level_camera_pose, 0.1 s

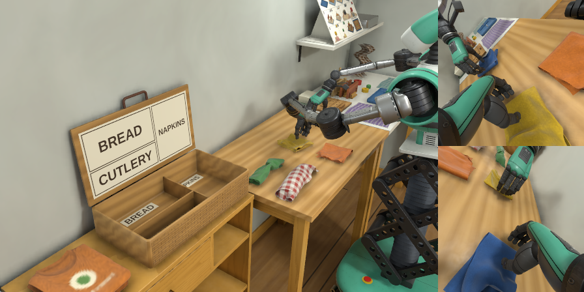R 511 870 1989, 4 100 4, -88 5 -48, 42, tips 15 19 124, 21 75 126, 4 75 126, -12 76 121, -27 77 109. L 388 877 1780, -5 100 -4, -75 -6 -65, 42, tips 15 -18 124, 21 -76 125, 4 -75 125, -13 -76 122, -27 -77 109. Base. Camera 1712, 0 46 89, 100 0 0
R628718747504600504412505452042t500500500i500500500m500500500r500500500l500500500 L597719695495600496425494435042t500500500i500500500m500500500r500500500l500500500 B500500500

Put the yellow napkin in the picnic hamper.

R627721747504600504412505452042 L597722695495600496424494435043
